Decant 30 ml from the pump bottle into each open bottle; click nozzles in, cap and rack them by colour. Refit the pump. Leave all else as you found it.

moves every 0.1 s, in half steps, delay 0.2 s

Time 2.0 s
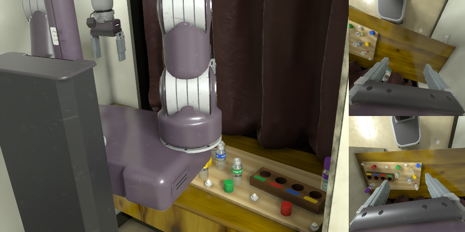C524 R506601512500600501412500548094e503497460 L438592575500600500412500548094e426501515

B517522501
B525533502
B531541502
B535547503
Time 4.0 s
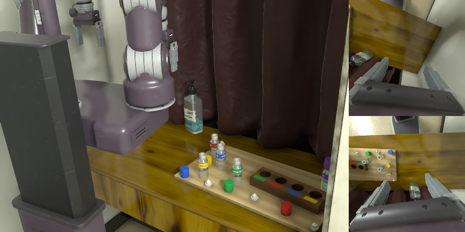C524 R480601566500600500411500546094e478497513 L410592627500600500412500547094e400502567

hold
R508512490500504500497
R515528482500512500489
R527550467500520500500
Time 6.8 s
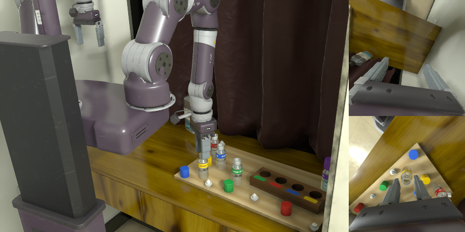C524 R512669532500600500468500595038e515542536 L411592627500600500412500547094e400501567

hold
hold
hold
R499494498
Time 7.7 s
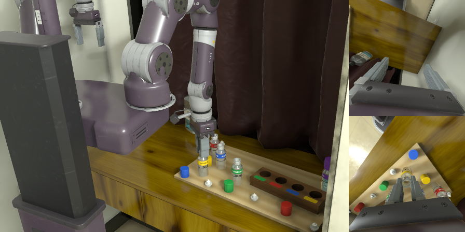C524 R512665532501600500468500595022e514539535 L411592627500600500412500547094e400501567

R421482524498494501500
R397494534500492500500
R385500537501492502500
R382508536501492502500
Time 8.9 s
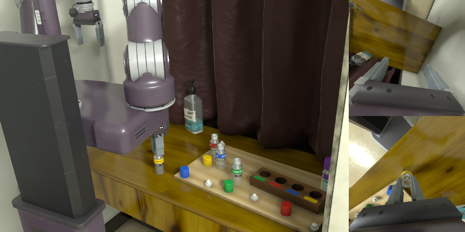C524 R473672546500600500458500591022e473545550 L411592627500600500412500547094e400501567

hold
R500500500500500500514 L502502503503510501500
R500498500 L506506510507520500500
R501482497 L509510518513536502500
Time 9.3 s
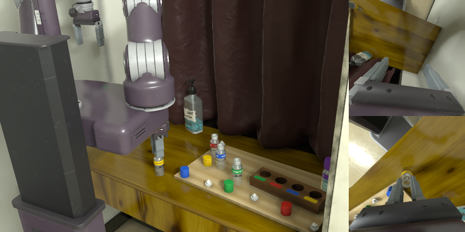C524 R473672545500600500458500591022e473546550 L410592627500600500412500547094e400501567

R501460497 L511514526518550503500
R503434505501498502500 L516518537524566504500
R507412512501496502500 L521520550533574504500
R512392523502492499500 L531506579550564502500
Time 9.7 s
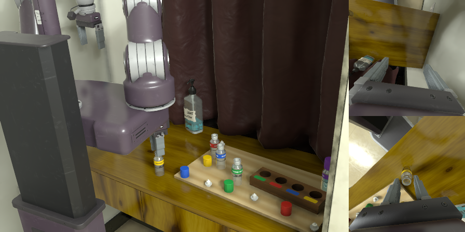C524 R473668545500600500458500591036e473542549 L412595631500600509426494567094e400502568

R514382531502488499503 L540488602566546497500
R516392537503486501500 L539474603569524494500
R519408540503486501500 L534470591564510490500
R524422551504482500503 L532468584558504488500
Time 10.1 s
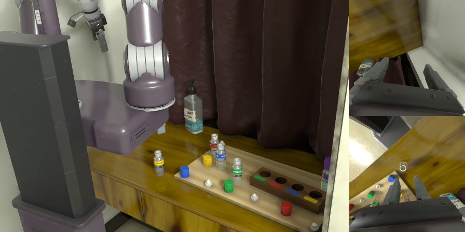C524 R475647550500600502453498588038e476521538 L418597647508592539461467586094e401504569

R533436578508474498500 L533474571556502487500
R544454604511464496503 L536480555553504487500
R552476621512460493500 L533488539544504488500
R555492626514458492504 L533494524538508493500
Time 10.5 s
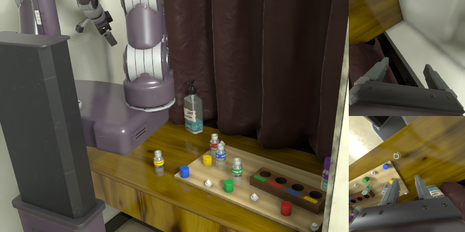C524 R480630562500600506441494581042e479510529 L425591665517567572462437567094e403507572

R555500626515458491500 L539504511539518502500
R555500626514458489503 L552514497541530513500
R554500624515458486500 L562526479539544530500
R554498620515458486500 L569538463536554544500
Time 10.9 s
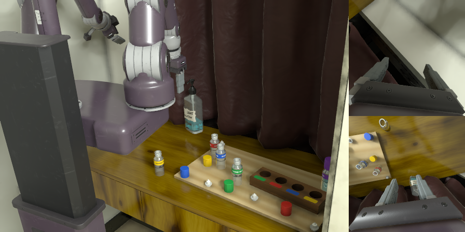C524 R491627588501599515420492559049e485515537 L433590672525542587463421549094e406513577

R549498608512462486500 L574544456537562553500
R541498592511470487503 L576548452536564555500
R528500565508478490500 L575550450537564557500
R518500541506486494500 L573552447538564554500
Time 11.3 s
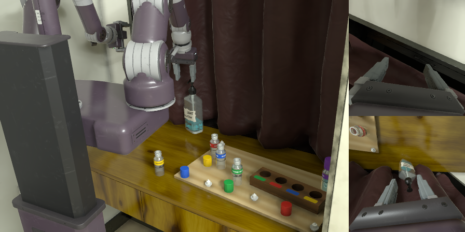C524 R502627613504597524405496532052e489526547 L447598666547529583504405531094e409522582

R509498518 L571556440538566552500
R502498503503498498500 L568560431542568547500
L563564418545572536500
L559570404546576526500
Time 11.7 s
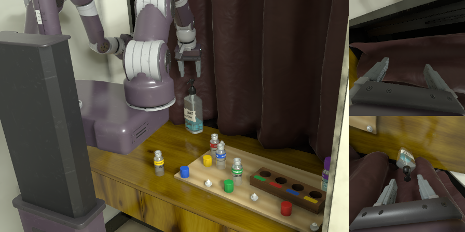C524 R507627623506596528402500521055e491531552 L464610654572532561550414487094e412532588

L555574397547578520500
L551574395546578519500
L547576392548580518500
L540574389547580512500
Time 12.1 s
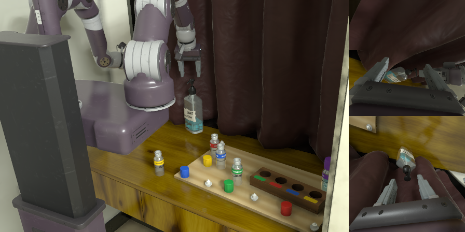C524 R506627623507596529402500521055e491531551 L475623636589532533546435440094e414542592

Re501500502 L527566386546580498500e510586485
L511556383543578486500
L498548384539574479500
L495542395533568478500
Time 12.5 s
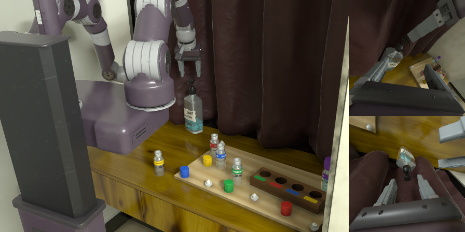C524 R506627624507595529402500521055e491531552 L484638614594533491504464407094e418556592

L494538413527558479500
L494530431520546483500
L495520449514532489500
L497510469509520492500
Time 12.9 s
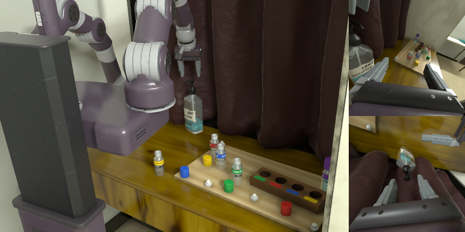C524 R506627623507595529402500521055e491531552 L483648592585525454455490411094e420571592

L498504485505510497500
hold
hold
hold
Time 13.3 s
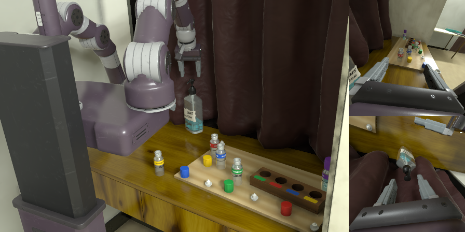C524 R506627623507595529402500521055e491531552 L482651585578524442440500420094e422575591

hold
R500496496 L500498496
hold
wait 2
R502512503500496500500
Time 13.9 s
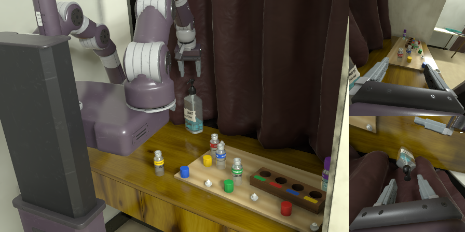C524 R506627623507595529402500521055e491530551 L482651585578524442440500420094e422575591

R503526510500490500500
R505544516500490500500
R504558519501492502496
R502566520
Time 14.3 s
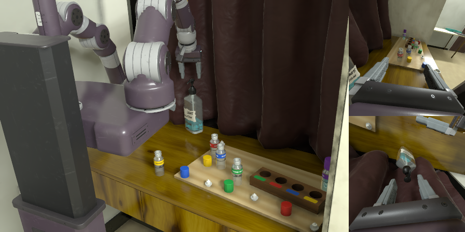C524 R507631625505596529401500517055e492536554 L482651585578524442440500420094e422575591

R502564520502498499492 L499496498
R501550513
R501534509
R500516504
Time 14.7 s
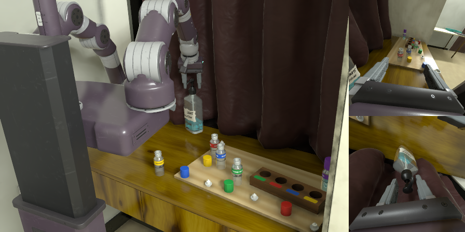C524 R508645629504596529401500514047e494548559 L482651585578524442440500420094e422575591

R500504500500500500477
hold
hold
hold
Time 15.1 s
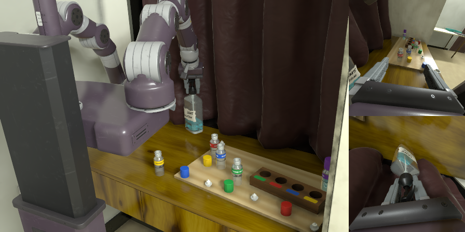C524 R508648630504596529401500514030e494550560 L482651585578524442440500420094e422575591

R498498497501500502493
R499498498501500502504
R499496498
R500482493
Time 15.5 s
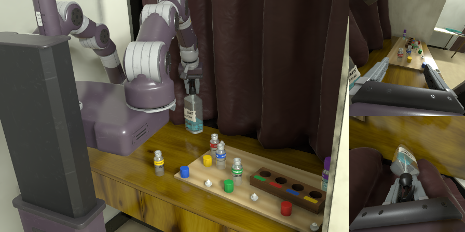C524 R508648630504595529401500514030e494550560 L482651585578524442440500420094e422575591

R502466485500498500500
R510462452500492500500
R517472415500484500500
R519484388500480500500
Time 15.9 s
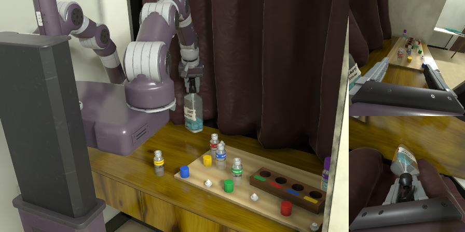C524 R508644628504595530401500513030e494543557 L482651585578524442440500420094e422575591

R513492378498478501500
R493498376497478502500
R471500379497478499500
R447500385497478499500
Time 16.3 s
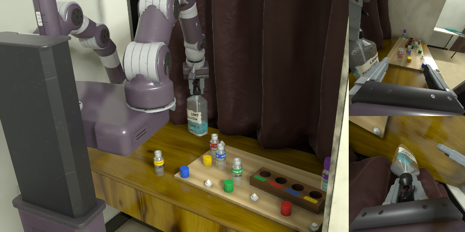C524 R511641609500595531400500500030e498533549 L482651585578524442440500420094e422575591

R430502395498480501500
R432512415498484501500
R447522436498488501500
R471528464
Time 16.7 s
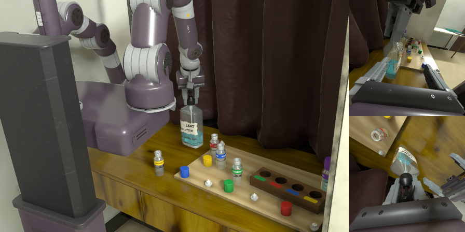C524 R500642584496595530401501484030e492527532 L482651585578524442440500420094e422575591

R489528486
R498518497500498500500
hold
R498500497
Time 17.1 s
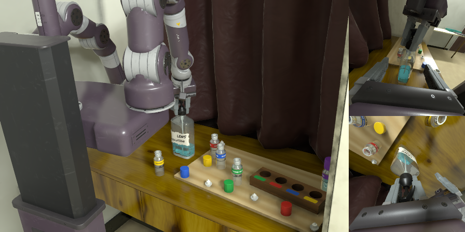C524 R495648577494596529402500480030e490531529 L482651585578524442440500420094e422575591

hold
R499502498500500500526
hold
hold
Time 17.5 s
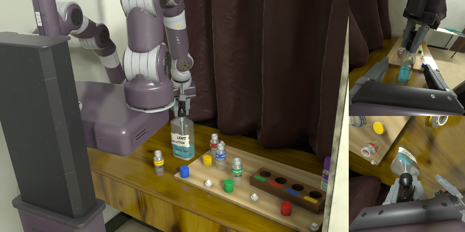C524 R495648577494596529402501479030e489532529 L482651585578524442440500420094e422575591

hold
hold
hold
hold
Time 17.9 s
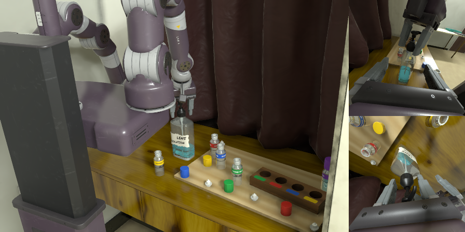C524 R495649577494596529402500479056e490532529 L482651585578524442440500420094e422575591

hold
hold
R499486498
R501468497
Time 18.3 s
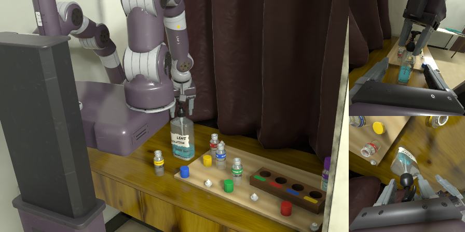C524 R495649577494596529402500479056e490532529 L482651585578524442440500420094e422575591

R501454497
R499446498
R500442500
R500442500500502500500
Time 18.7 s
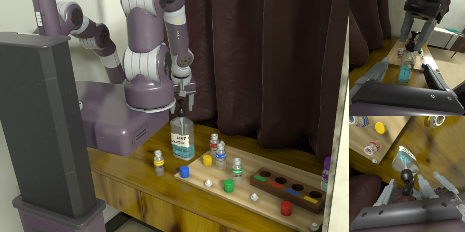C524 R495643577494596529402500479056e489527528 L482651585578524442440500420094e422575591

R500446500501514502500
R500452500502530503500
R502470499503552505500
R503488498503572505500e487484506
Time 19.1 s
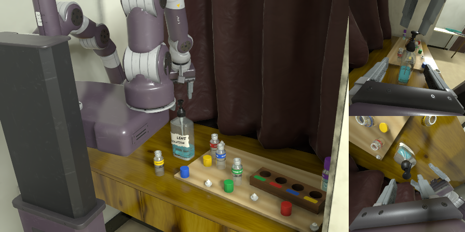C524 R495630577496595530401500486056e488514525 L482651585578524442440500420094e422575591

R506496499503570505500e487492510
R503496501505558504500
R502498499503548505500
R502502496502546503500
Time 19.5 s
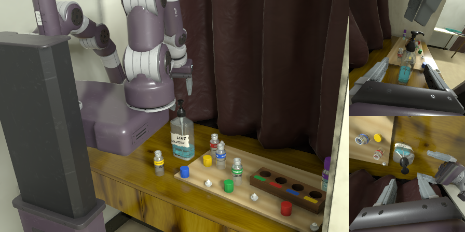C524 R496627578506594532405496531056e486510529 L482650585578524442440500420094e422575591

R503500498504554502500
R504496495505574504500e481498519
R505496492504590507500e478502513
R503498493505598509500e480506510
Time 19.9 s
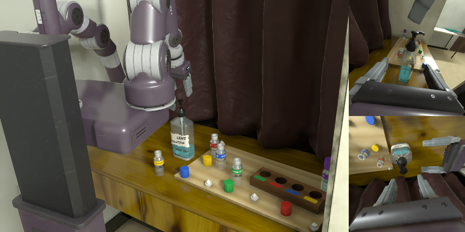C524 R497627578514594531420492559056e485508535 L482651585578524442440500420094e422575591

R503498493506600510500e484510508
R502498492506598513500e492508507
R499498491505596516500e502506508
R498498492505596520500e507508508
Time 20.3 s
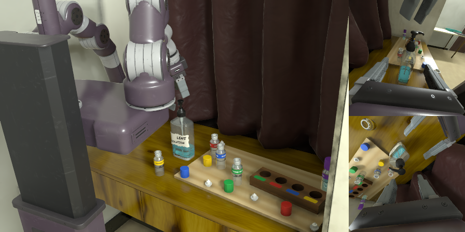C524 R498627577526595519485485598056e480509537 L482651585578524442440500420094e422575591

R496498493506598522500e514508503
R496500493505596523500
R496500493503594521500
R492498495503590521500e515504502
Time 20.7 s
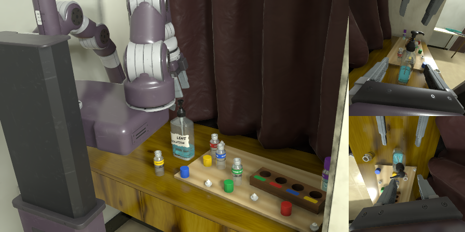C524 R497627575520598505554485583056e483511538 L482651585578524442440500420094e422575591

R493496497504584519500
R496498498504570519500e517512485
R496500498502554520500e515530463
R496498498501536521500e514542445
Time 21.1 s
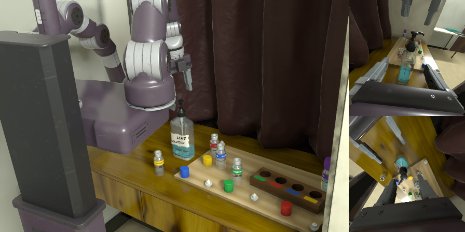C524 R496626575510600500594491534056e485509540 L482650585578524442440500420094e422575591

R497492499497522523500e515536451
R498494501e514550442
Re514550445
Re516546449
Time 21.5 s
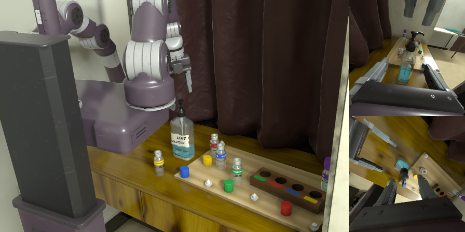C524 R496627574510599502599490511056e485510538 L482651585578524442440500420094e422575591

Re517548450
Re516548449
Re516548449
Re516548449
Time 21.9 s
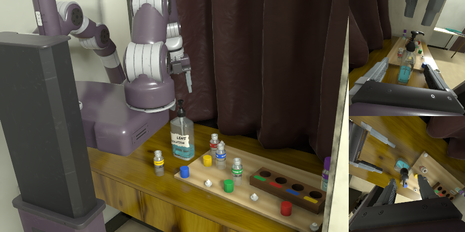C524 R496627574510599502599490511056e485510538 L482651585578524442440500420094e422575591

hold
Re504494514
R502498499506500499500 L503502493499500498500
R505490504517500497500 L511508484497502495500
R506482506525500494500 L521508476495506491500
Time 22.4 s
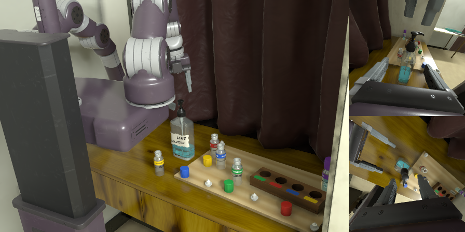C524 R496627575510599503599489511056e485509539 L482651585578524442440500420094e423576591

R506482506525500494500 L530512468492508491500
R501486506525498494500 L534518463492508491490
R500488504523498495500 L533520466496504493500
R497490502520498498500 L532518469498500497500
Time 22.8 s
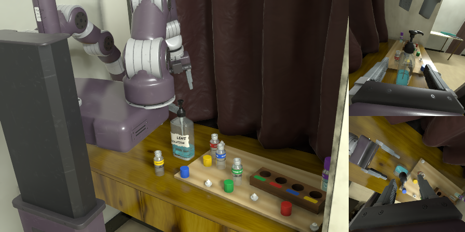C524 R497624577514597520598484509056e484505535 L488654579576516437436500423084e427584589

R498492501518500499500 L534516468499500498491
R497494499517498501500 L539520465
R496498498514498508500 L541520464500498500493
R497500495507498512500 L535512469
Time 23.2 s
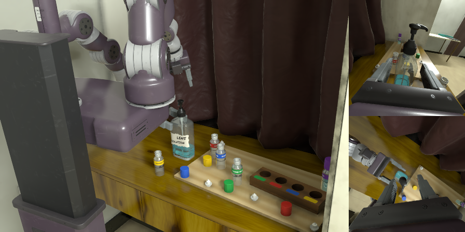C524 R497622578515593534598482508056e483507526 L495658572575514436435500424075e432589584

R495500496502498511500 L524506478
R497500499 L511502491
hold
hold
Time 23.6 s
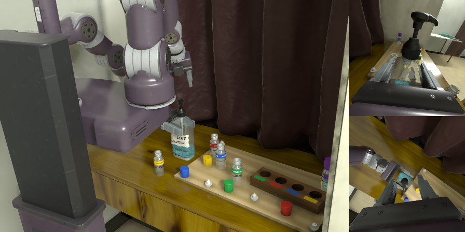C524 R496622578508592537599488508056e485508522 L501660567576514436436500423068e436591581

hold
hold
hold
hold
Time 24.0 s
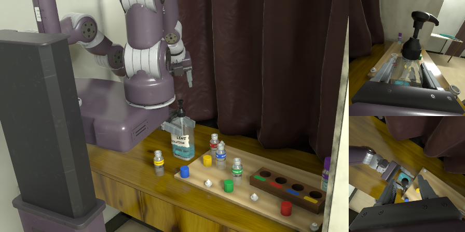C524 R496622578508593537599488508056e485508523 L501660567576514437436500423068e436591581

L499498498
hold
R498500497498500501500e500504496 L499498498500500500481
R497504495489500504500
R498510492474500507500
R498518489466500506500e505524520
R498522489462500507500e498550492
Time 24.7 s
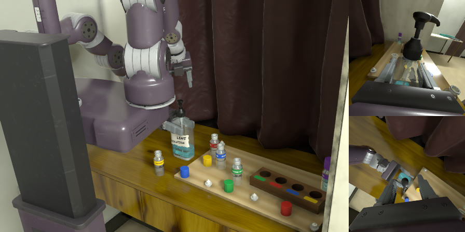C524 R496622577507594535599490509056e486507526 L501660567576514437436500423057e436591581

R497518488456500508500e504532530
R497506490445500510500 L499498494502502499490
R515514475439502500500
L498498501500500500500
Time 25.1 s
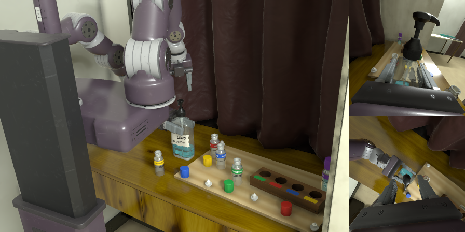C524 R494625578500596527599497511056e488505534 L501660567576514437436500423056e436591581

hold
hold
hold
hold
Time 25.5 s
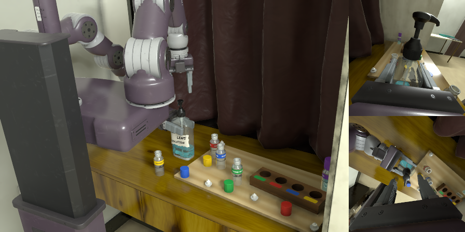C524 R496627575500600500599500511056e488509539 L501660568576514436436500424056e436591581

hold
hold
hold
R498512497500506500503
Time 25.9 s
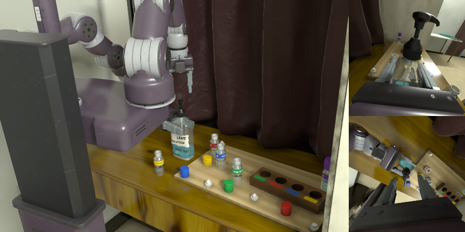C524 R496627575500600500599500511056e488509539 L501660567576514436436500423056e436591581

R496526493500510500500
R496546493500512500500
R496560493500510500495
R497568495
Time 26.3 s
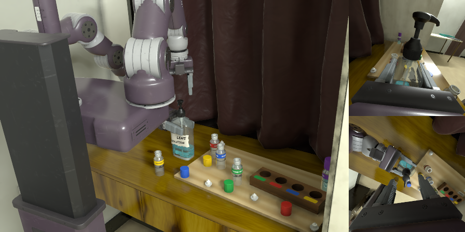C524 R496629574500600500600500507059e488511541 L501660567576514436436500423056e436591581

R498566497502502499496
R499552498
R499536498
R498518497
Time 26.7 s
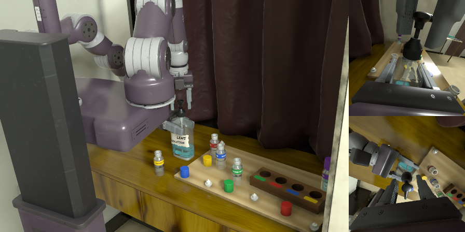C524 R495645574500600500600500502050e490523550 L501660567576514436436500423056e436591581

R499504498
hold
R499498498501500502475
R499498498
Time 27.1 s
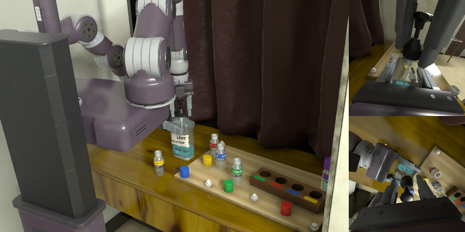C524 R495648574501600500600499502050e490525552 L501660567576514436436500423056e436591581

hold
hold
R499498498500496500500
R499498498500474500494
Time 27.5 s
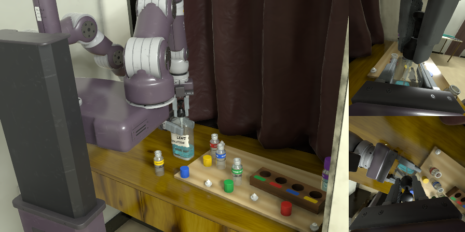C524 R495648574500600500600500502029e491525551 L501660567576514436436500423056e436591581

R499498498500446500500
R499498498500418500500 L498498497
R499498498500402500500
R499498498501394502500
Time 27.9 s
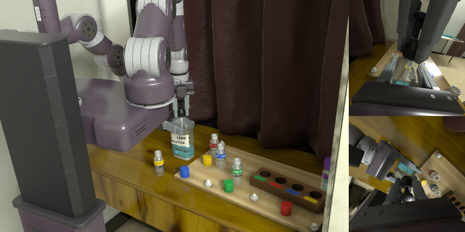C524 R495648574500600500598500519029e491525552 L501660567577514438437500422056e436591581

R499498498499394503500
R499498498499394503500
R499498498499394503500
R499498498499396503500
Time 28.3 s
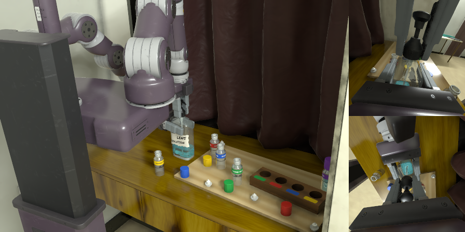C524 R495648574500600500552500586029e491525551 L501660567576514436436499423056e436591581

R498498497498396501500
R498498497498396501500
R498498497498394501500
R499498498498394501500
